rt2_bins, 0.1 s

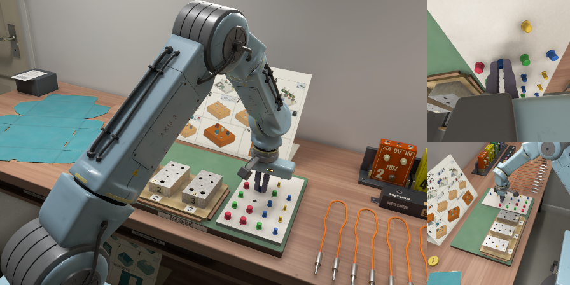R 569 -162 907, 1 0 -100, 0 -100 0, 7. Base. Camera -200 -325 1441, 82 32 -47, 39 -92 6

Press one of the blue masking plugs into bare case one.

0 128 128 128 128 128 128 255 128 128 128
